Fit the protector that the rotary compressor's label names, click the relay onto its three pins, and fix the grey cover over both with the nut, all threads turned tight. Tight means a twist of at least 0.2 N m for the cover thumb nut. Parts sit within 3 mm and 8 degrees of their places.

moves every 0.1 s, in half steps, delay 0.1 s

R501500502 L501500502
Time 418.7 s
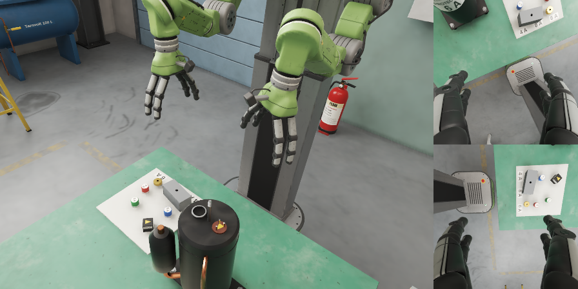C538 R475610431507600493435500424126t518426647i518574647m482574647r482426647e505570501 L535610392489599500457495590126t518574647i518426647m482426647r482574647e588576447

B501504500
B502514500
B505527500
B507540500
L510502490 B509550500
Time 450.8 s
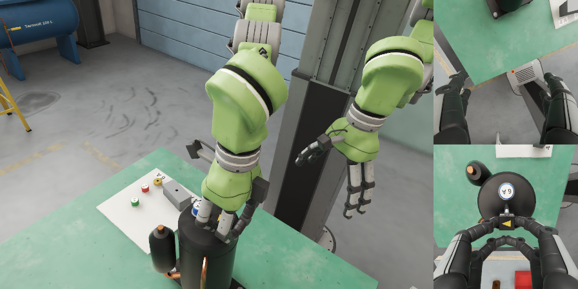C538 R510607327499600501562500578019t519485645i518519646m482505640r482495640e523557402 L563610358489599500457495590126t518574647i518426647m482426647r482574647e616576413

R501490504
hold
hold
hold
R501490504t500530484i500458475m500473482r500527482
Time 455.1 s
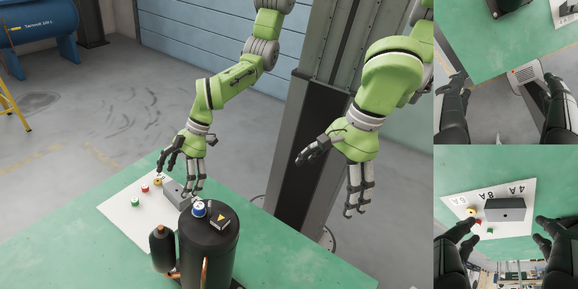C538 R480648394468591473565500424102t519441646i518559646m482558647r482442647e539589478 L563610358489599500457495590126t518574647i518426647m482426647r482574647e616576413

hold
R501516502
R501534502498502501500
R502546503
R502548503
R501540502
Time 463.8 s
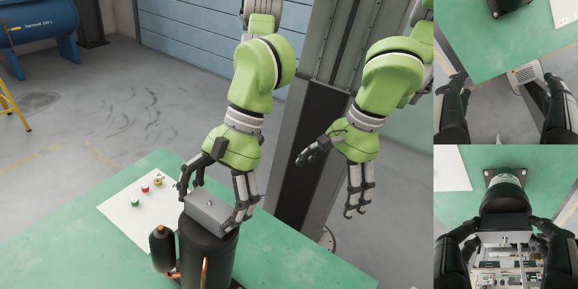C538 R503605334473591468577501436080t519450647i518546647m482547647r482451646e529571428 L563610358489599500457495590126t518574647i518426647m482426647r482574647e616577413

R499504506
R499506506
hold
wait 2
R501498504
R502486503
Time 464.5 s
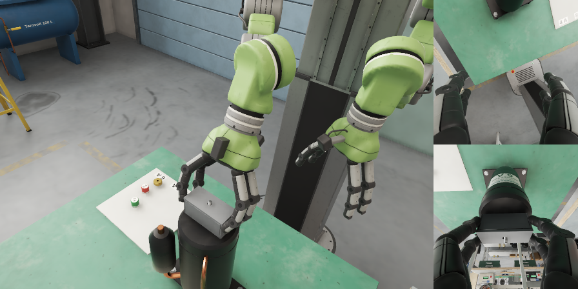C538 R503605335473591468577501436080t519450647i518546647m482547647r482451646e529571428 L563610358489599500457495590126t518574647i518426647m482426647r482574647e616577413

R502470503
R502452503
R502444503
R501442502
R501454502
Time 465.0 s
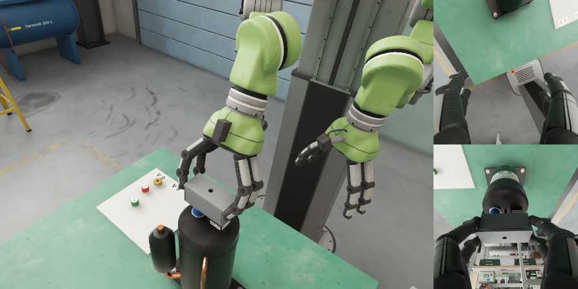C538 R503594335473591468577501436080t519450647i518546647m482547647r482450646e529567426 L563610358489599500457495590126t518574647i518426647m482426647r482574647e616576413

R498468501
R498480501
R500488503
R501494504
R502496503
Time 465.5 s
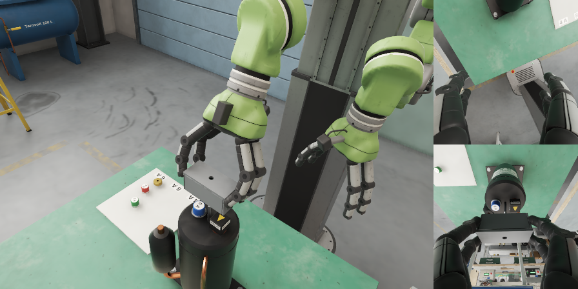C538 R503590335473591468577501436080t519450647i518546647m482547647r482450646e529565425 L563610358489599500457495590126t518574647i518426647m482426647r482574647e616576413

R501496502
hold
R500498503
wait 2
R500512503
R501528502497502500500
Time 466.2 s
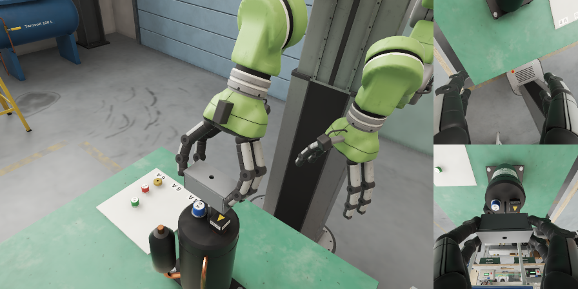C538 R503590335473591468577500436080t519450647i518546647m482547647r482450646e529565425 L563610358489599500457495590126t518574647i518426647m482426647r482574647e616576413

R501540502
R501540502
R500532503
R500524503
R500516503
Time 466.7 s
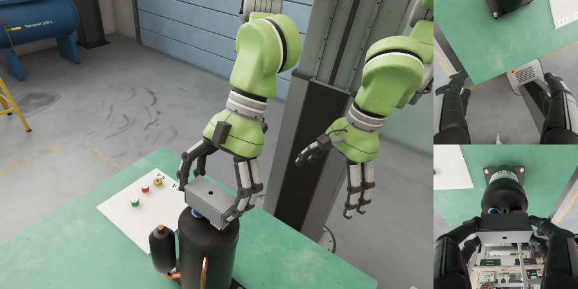C538 R503600334473591467577500436080t519450647i518546647m482547647r482450646e529569427 L563610358489599500457495590126t518574647i518426647m482426647r482574647e616576413

R500514503
R501512504
R502512503
R501514502e501512502
R501516502e500514500 Le501494502
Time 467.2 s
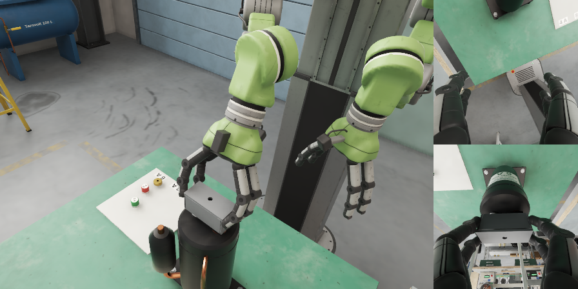C538 R503603334473590467577500436080t519450647i518546647m482547647r482450646e529571428 L563610358489599500457495590126t518574647i518426647m482426647r482574647e616577413

R500514503
R500510503
R501508504
hold
hold
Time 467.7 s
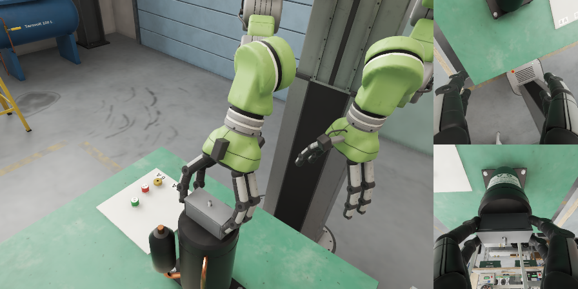C538 R503606334473591467577500436080t519450647i518546647m482547647r482450646e529572428 L563610358489599500457495590126t518574647i518426647m482426647r482574647e616576413

Rt500507500i500487499m500487499r500516500
R501496502t499500500i500500501m500500501r500500501
Rt500499500i500501500m500501500r500499500
Rt500499500i500501500m500501500r500499500
Rt500498500i500501500m500501500r500498500
R500498503t500497500i500502500m500502500r500498500
R500496503t500492500i500510500m500509500r500492500
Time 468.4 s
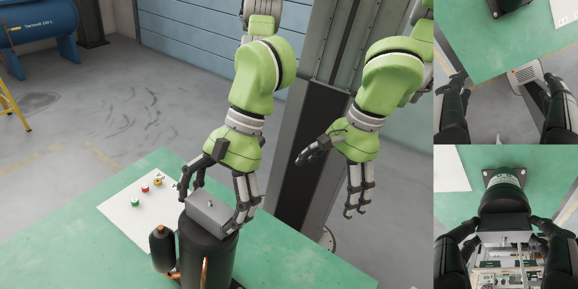C538 R503605334473591467577500436086t518447647i518549647m482549647r482447647e529572428 L563610358489599500457495590126t518574647i518426647m482426647r482574647e616576413

R500492503i500511500m500511500r500492500
R500480503r500494500
R501464504t500499499
R501440504
R501428502
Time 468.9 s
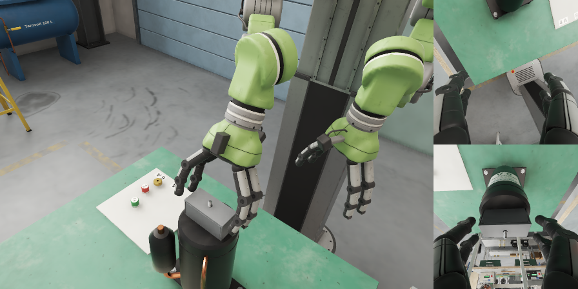C538 R503600335473590467577500436103t518440647i518560647m482560647r482440647e529570427 L563610358489599500457495590126t518574647i518426647m482426647r482574647e616576413

R501446502
hold
hold
hold
hold
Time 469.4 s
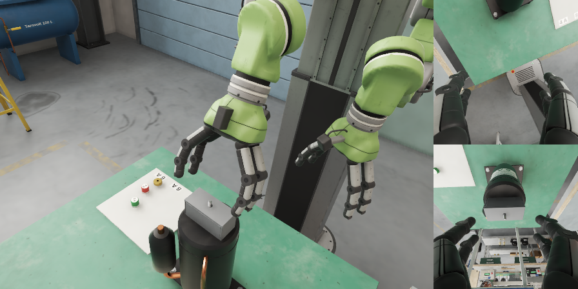C538 R503592334473590467577500436104t518440646i518560647m482560647r482440647e529567425 L563610358489599500457495590126t518574647i518426647m482426647r482574647e616576413

R489494525499510496500t500505501i500499500m500498500r500502500
R476492549497520490500t500511501i500493500m500493500r500507500
R460502578496536484500t500513500i500489500m500489500r500511500
R450516598494550477500t500508500i500489500m500489500r500511500
R444528607493562473500i500489500m500489500r500511500
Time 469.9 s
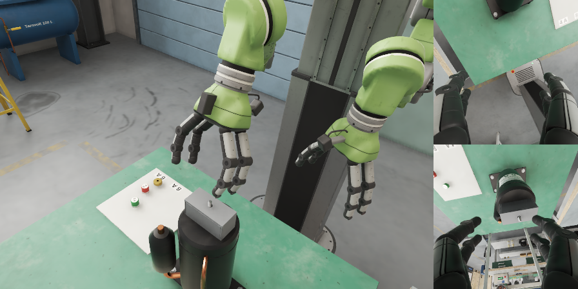C538 R496593348475592470559490420082t518453647i518550647m482550647r482450647e527568435 L563610358489599500457495590126t518574647i518426647m482426647r482574647e616576413

R444536607495568472500t500502500i500489500m500489500r500511500
R447542605496574471500t500504500i500489500m500489500r500511500
R449546601497576472500t500506500i500489500m500489500r500512500
R450548595497578472500t500508500i500488500m500488500r500512500
R453550593500578473500t500509500i500489500m500489500r500511500
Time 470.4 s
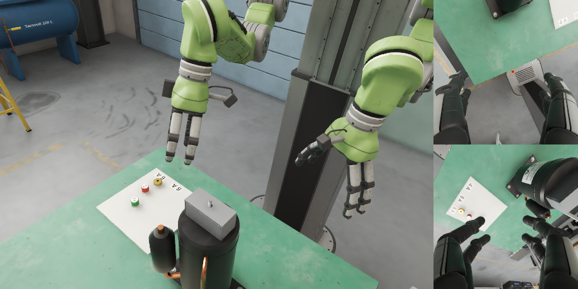C538 R483603375483596479495478403059t518459647i518534647m482534647r482466647e526571452 L563610358489599500457495590126t518574647i518426647m482426647r482574647e616576413

R454552590503578476500t500512500i500494500m500494500r500506500e502506538
R457558588502580479500t500501499i500497499m500497499r500503499e503510532
R457564585503580480500t500506499i500490498m500490498r500510498
R458570582504580482500t500503500i500499500m500499500r500501500
R458578579506578484500t500505500
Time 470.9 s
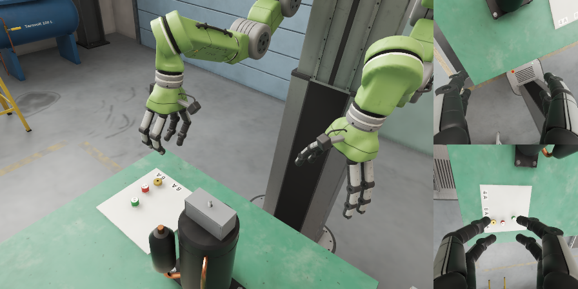C538 R472619397492599489429487430038t518470646i518524646m482523646r482477646e527572460 L563610358489599500457495590126t518574647i518426647m482426647r482574647e616576413

R462588574507576485500i500499500m500499500r500501500
R468594565506570488500t500502500i500502500m500502500r500498500
R474596553507562493500
R481588536506550495500i500502500
R490576520505536497500
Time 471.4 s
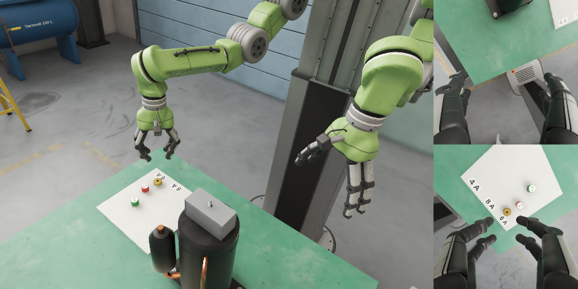C538 R464645413500600498401499485038t518473647i518527647m482527646r482473646e525577462 L563610358489599500457495590126t518574647i518426647m482426647r482574647e616576413

R496554508503522498500
R501534504503512500500
R501518502
hold
R501502502
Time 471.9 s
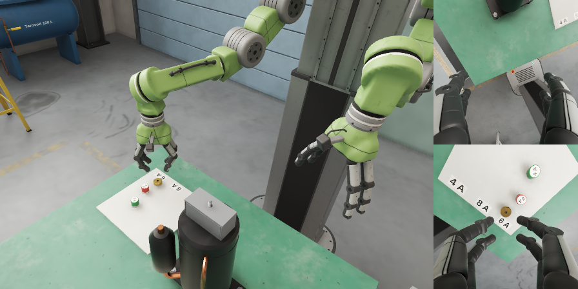C538 R464652413500600500400500493038t518473647i518527647m482527646r482473646e524579461 L563610358489599500457495590126t518574647i518426647m482426647r482574647e616576413

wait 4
R502498499
hold
R502498499
hold
hold
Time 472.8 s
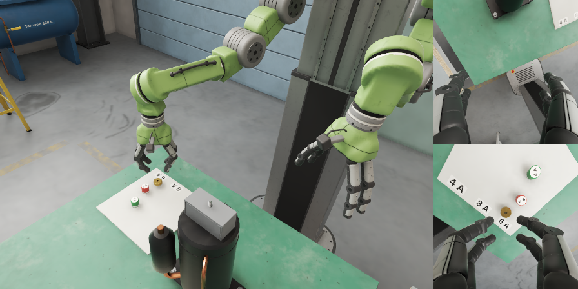C538 R464652413500600500400500493038t518473647i518527647m482527646r482473646e524579461 L563610358489599500457495590126t518574647i518426647m482426647r482574647e616576413

hold
R501516502
R501532502
R501544502
R501544502
R501538502
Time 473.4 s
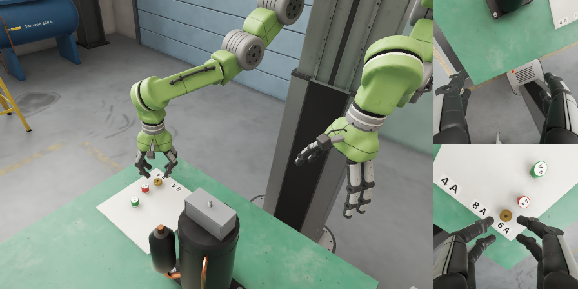C538 R464660413500600500400500493038t518473647i518527647m482527646r482473646e523581460 L563610358489599500457495590126t518574647i518426647m482426647r482574647e616576413

R501526502
R500514500
hold
hold
R501500502
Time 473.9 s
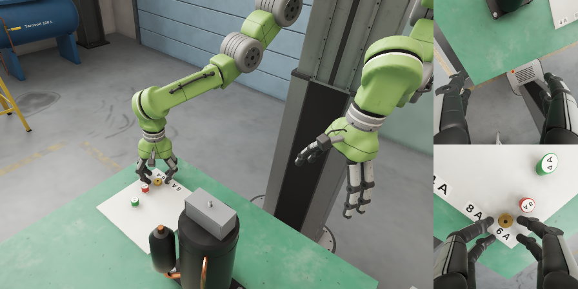C538 R463664413500600500400500493038t518473647i518527647m482527646r482473646e522582459 L563610358489599500457495590126t518574647i518426647m482426647r482574647e616576413

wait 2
Rt500503500i500497500m500497500r500502500
R503500500t500508500i500492500m500492500r500508500
Rt500512500i500488500m500488500r500512500
R501500502t500511500i500489500m500489500r500512500
R501500502t500503499i500495499m500495499r500504499
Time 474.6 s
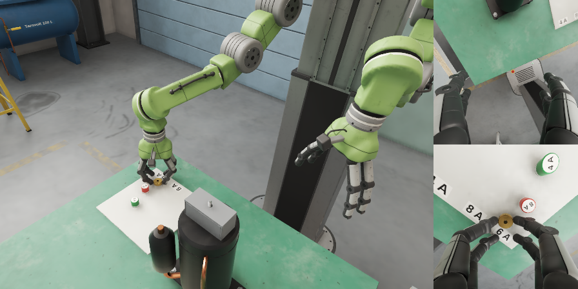C538 R464664413500600500400500493021t518482647i518519647m482517647r482483647e522582459 L563610358489599500457495590126t518574647i518426647m482426647r482574647e616576413

R501496502t500506497i500489495m500492496r500508496
R501474502499498498500t500511494i500481491m500486493r500513493
R502446499499490498500t500513495r500513494
R505414494498458501500t500515494i500481493m500489496r500511496
R511394487500420503500r500507498e510482503
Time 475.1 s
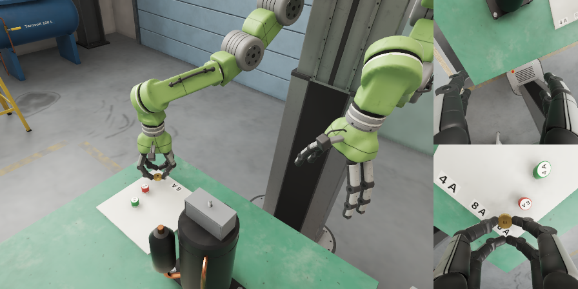C538 R464655413500600499402500481019t518482646i518517646m482506642r482494642e524580461 L563610358489599500457495590126t518574647i518426647m482426647r482574647e616576413

R517390476501396502500e502484496
R522400465502388499500i500480492m500493497r500507497
R524410458502384499500
R525420455500384500500
R527428451500384500500
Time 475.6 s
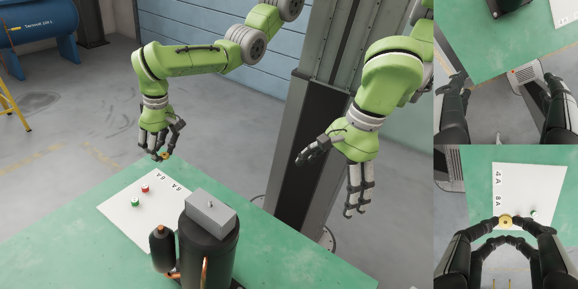C538 R469630404499600499460499408019t518483646i518518646m482506642r482494642e524575458 L563610358489599500457495590126t518574647i518426647m482426647r482574647e616576413

R528434450500384500500
R530436449500384500500
R531442451500386500500
R533446449500386500500e486488463
R532448448500386500500e488484462
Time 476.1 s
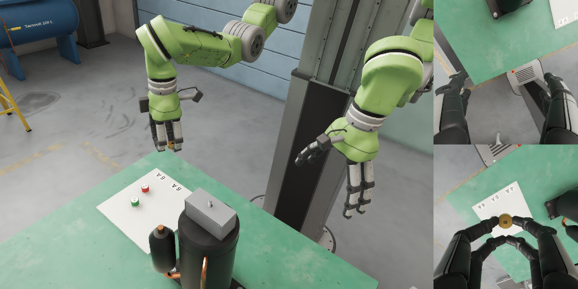C538 R476615391500600499558499418019t518483646i518518646m482506642r482494642e521571451 L563610358489599500457495590126t518574647i518426647m482426647r482574647e616576413

R530450446500386500500e489470461
R532450445500386500500
R535454446500386500500
R535454446500386500500
R535456443498388501500
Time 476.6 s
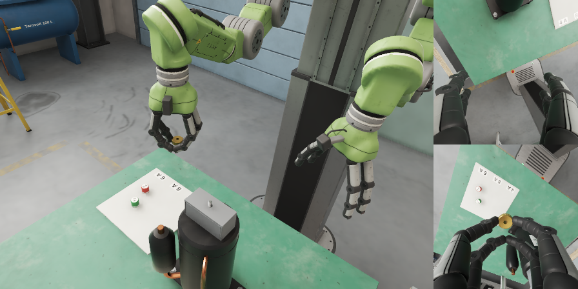C538 R484603376500600500600500506019t518483646i518518646m482506642r482494642e519565440 L563610358489599500457495590126t518574647i518426647m482426647r482574647e616575413

R536456440498386501500
R537458439498386501500
R538456436500386500500
R541456434500388500500
R543456430498386501500
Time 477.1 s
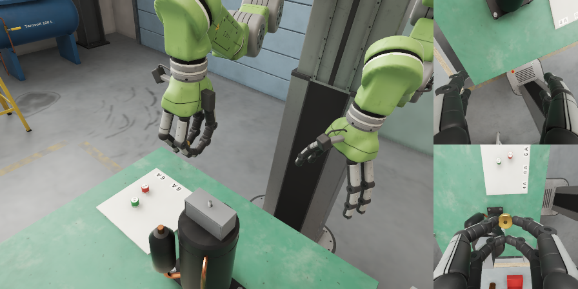C538 R493592359500600500548500588019t518483646i518518646m482506642r482494642e518557426 L563610358489599500457495590126t518574647i518426647m482426647r482574647e616575413

R545458426497388500500
R547458422497394500500
R544466427498412501500
R537474439498432501500
R527486459497456500500
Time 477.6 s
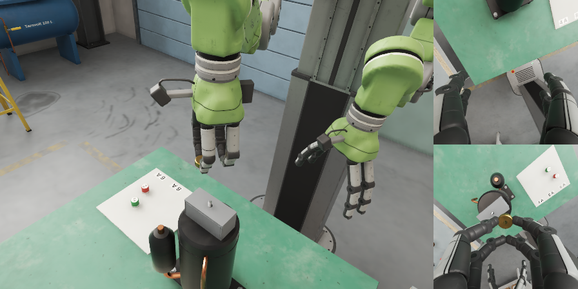C538 R504583340500600501466499594019t518483646i518518646m482506642r482494642e521548410 L563610358489599500457495590126t518574647i518426647m482426647r482574647e616575413

R517496476497476500500
R507502490
R502502499497498500500
hold
hold
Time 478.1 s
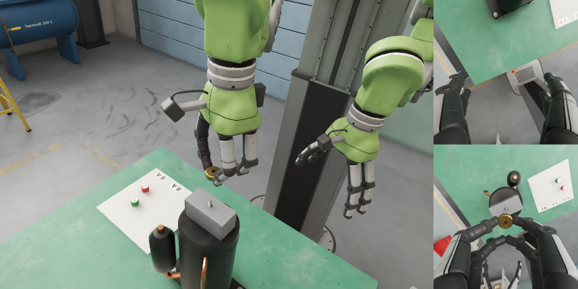C538 R507583336500600499456501590019t518483646i518518646m482506642r482494642e521549407 L563610358489599500457495590126t518574647i518426647m482426647r482574647e616575413

hold
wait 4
R499498506
hold
R499498506
hold
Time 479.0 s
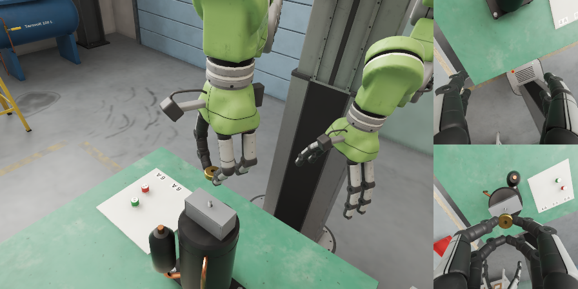C538 R506583336500600499456501590019t518483646i518518646m482506642r482494642e521549407 L563610358489599500457495590126t518574647i518426647m482426647r482574647e616575413

hold
R498518501501498502500
R496536498e500518497
R497544500501500502500e501524502
R498540501e500528503 Le499500498
R500534503
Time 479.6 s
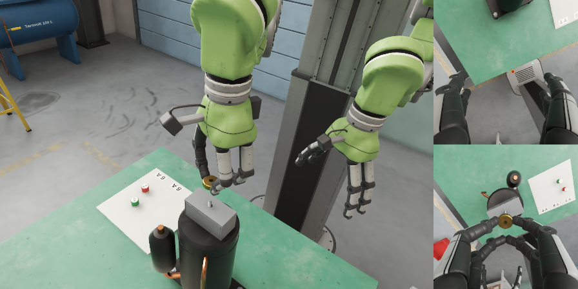C538 R506590336500600500455500589019t518483646i518518646m482506642r482494642e521554407 L563610358489599500457495590126t518574647i518426647m482426647r482574647e616576413

R500522503
R500514503
R501512504
R500510503
R500510503
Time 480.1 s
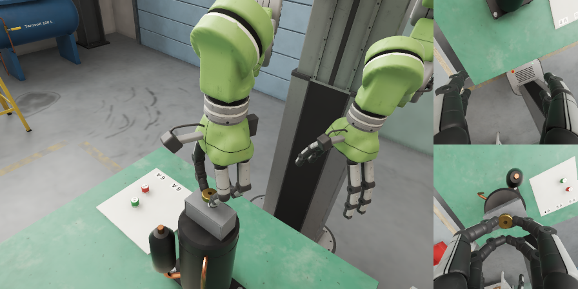C538 R506596336499600500455500589019t518483646i518518646m482506642r482494642e521557408 L563610358489599500457495590126t518574647i518426647m482426647r482574647e616575413

R500510503
R501510504
hold
hold
hold
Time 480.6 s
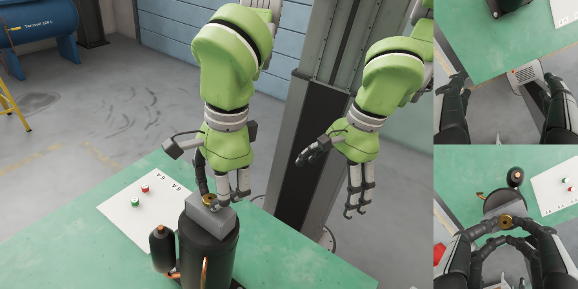C538 R506598336499600500455500589019t518482646i518517646m482506642r482494642e521558408 L563610358489599500457495590126t518574647i518426647m482426647r482574647e616575413

R500498500500528500500
R502498496500558500500
R501498492500590500500
R499498488498608501500
R496498488498620501500
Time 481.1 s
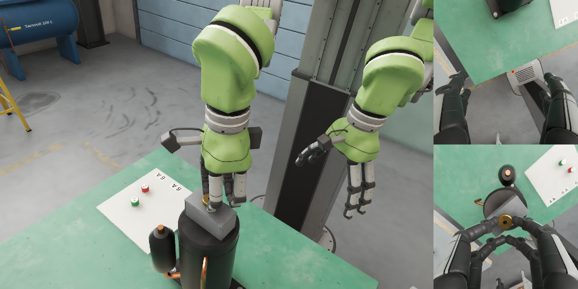C538 R506598334500600500499500600019t518482646i518517646m482506642r482494642e522555407 L563610358489599500457495590126t518574647i518426647m482426647r482574647e616575413

R492498489497622500500
R489498491499622498500
R487498492500622500500e493478490 Le499498498
R485498496500622500500
R483498500498622501500
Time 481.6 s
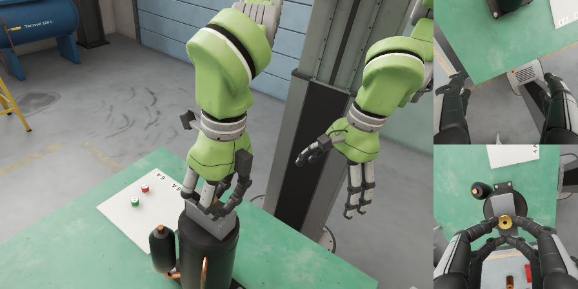C538 R504598330500600500587500549019t518482646i518517646m482506642r482494642e520548405 L563610358489599500457495590126t518574647i518426647m482426647r482574647e616575413

R482498503498620501500
R482498506500620500500
R483498510499622498500
R485498513499622498500
R487498517500622500500
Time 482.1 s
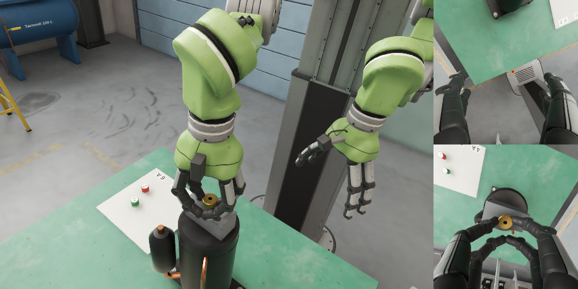C538 R500598330500600500585500447019t518483646i518517646m482506642r482494642e518542406 L563610358489599500457495590126t518574647i518426647m482426647r482574647e616575413

R488498518500620500500
R492498520500620500500
R496498522500622500500
R501498522500622500500
R502498520500620500500
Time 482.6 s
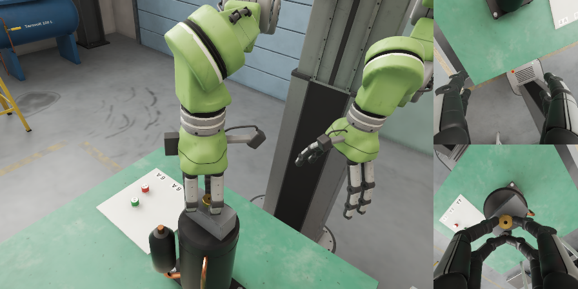C538 R498598335499600500484500401019t518483646i518518646m482506642r482494642e518537409 L563610358489599500457495590126t518574647i518426647m482426647r482574647e616575413

R507498520500620500500
R510498517500620500500
R513498515499622498500
R515498511499622498500
R516498508500620500500
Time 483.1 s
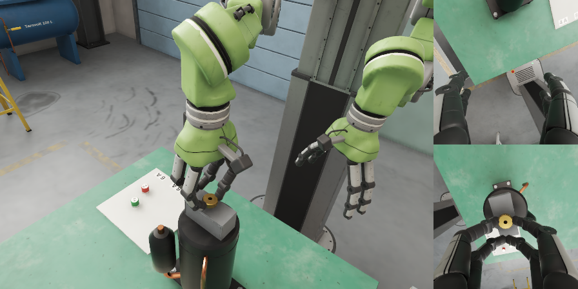C538 R501598338500600500406500467019t518483646i518518646m482506642r482494642e520538413 L563610358489599500457495590126t518574647i518426647m482426647r482574647e616575413

R516498506500620500500
R516498501500620500500
R515498497500618500500
R512498496500602500500
R508498497498580501500
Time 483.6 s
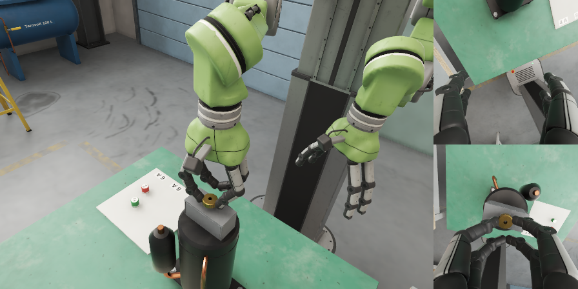C538 R504598337500600501417500556019t518483646i518517646m482506642r482494642e522538412 L563610358489599500457495590126t518574647i518426647m482426647r482574647e616575413

R503498500498546501500
hold
hold
hold
R498498504500496500500t500507498i499490497m500497499r500504499e499508498
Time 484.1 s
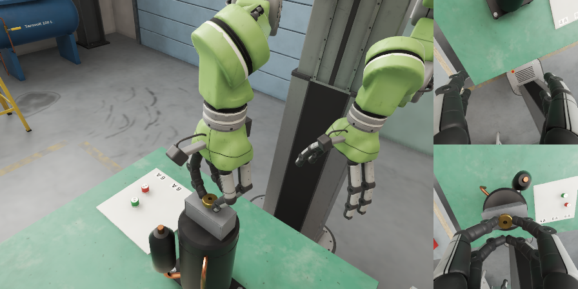C538 R505598337499600500436500576019t518482646i518517646m482506642r482494642e522538412 L563610358489599500457495590126t518574647i518426647m482426647r482574647e616575413

R498498504500494500500t500501500i500500501m500499500r500501500e499514498 Le499500498
Rt500499500i500501500m500501500r500499500e499514498 Le499498498
R501500504500498500500t500499500i500502500m500502500r500498500
R501500504500496500500t500499499i500502499
R499500506500488500500t500498500i500503500m500503500r500497500
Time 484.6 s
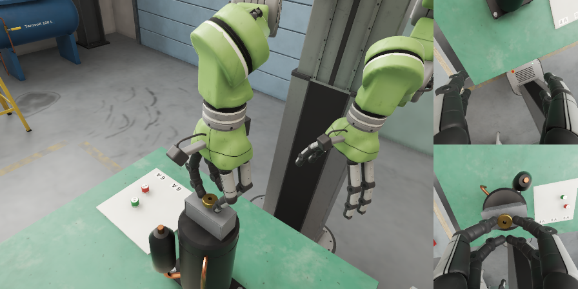C538 R505598337499600500433499574024t518480647i518519647m482508643r482492643e522541412 L563610358489599500457495590126t518574647i518426647m482426647r482574647e616575413

R497498507500468500500t500494500i500504500m500511502r500489502
R494498509500442500500t500494500i500504500m500513503r500487503
R490498510500414500500t500497500m500512503r500489503
R485500510500394500500t500501500r500493502
R482498506500384500500m500504501r500496501
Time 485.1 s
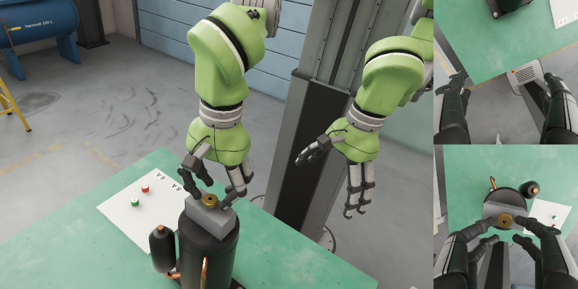C538 R503598338499600500403499525034t518474647i518524647m482522646r482478646e521544413 L563610358489599500457495590126t518574647i518426647m482426647r482574647e616575413

R482498503500380500500
R483498497502380499500m500502500
R484498494500380500500r500499500
R486498491500382500500m500501500
R489500491500382500500
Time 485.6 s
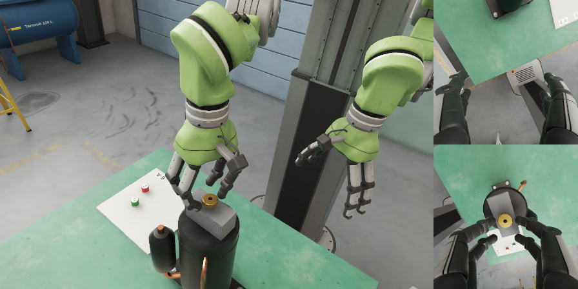C538 R499598337500600500430500428032t518476647i518524647m482524646r482476646e519548411 L563610358489599500457495590126t518574647i518426647m482426647r482574647e616575413

R491498487500380500500
R495498486500380500500
R501498484500380500500
R504498485500380500500
R507498485498380501500
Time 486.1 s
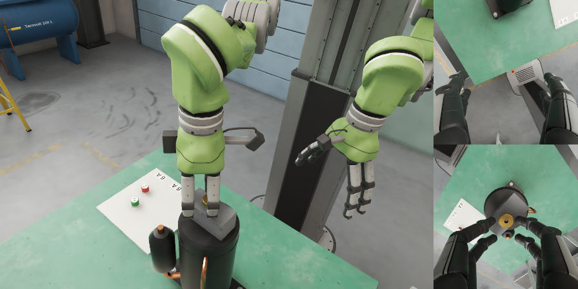C538 R498598333500600501529501404032t518476647i518524647m482524646r482476646e517550406 L563610358489599500457495590126t518574647i518426647m482426647r482574647e616575413

R511498487498382501500
R513498491500382500500
R515496494500380500500
R518498497500380500500
R519498499500380500500
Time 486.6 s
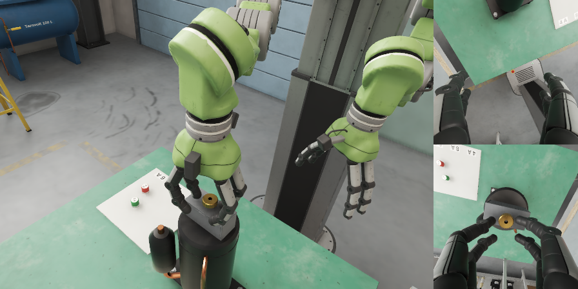C538 R502598330500600500599500488032t518476647i518524647m482524646r482476646e519552403 L563610358489599500457495590126t518574647i518426647m482426647r482574647e616575413

R518500504500382500500
R517498507500382500500
R517498513500380500500
R513498515500380500500
R510500517500382500500
